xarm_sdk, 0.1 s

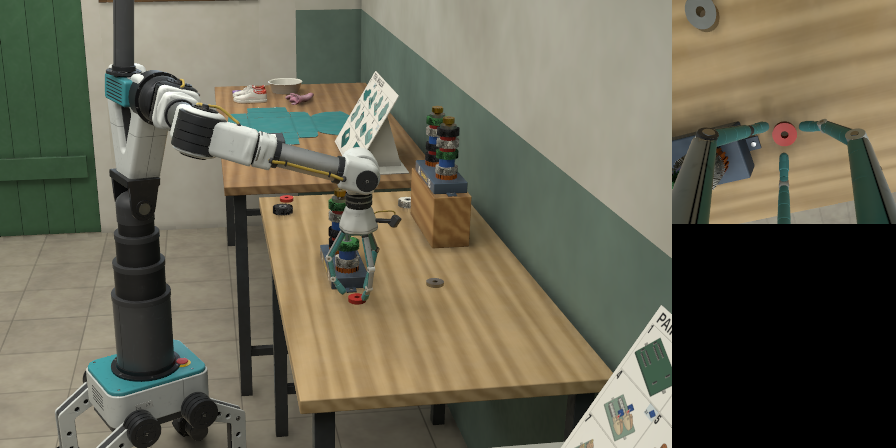R 252 -694 27, 0 0 -100, -94 -34 0, 53, tips 0 -33 200, 29 16 200, -29 17 200. Base. Camera -896 -2324 917, 52 78 -34, 83 -55 0
arm.set_servo_cartesian([252.2, -693.5, 27.3, 179.9, -0.1, -69.9])
arm.set_gripper_position(258)
arm.move_thumb(0.0, -32.6, 199.6)
arm.move_index(28.5, 16.3, 199.8)
arm.move_middle(-28.9, 16.7, 199.7)
base.move(0.0, 0.0, 0.0)

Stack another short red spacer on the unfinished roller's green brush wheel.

arm.set_servo_cartesian([251.9, -692.9, 13.0, 179.9, -0.2, -69.9])
arm.set_gripper_position(246)
arm.move_thumb(0.0, -31.7, 199.7)
arm.move_index(27.6, 15.9, 199.8)
arm.move_middle(-27.8, 16.5, 199.7)
base.move(-0.1, 0.1, 0.0)
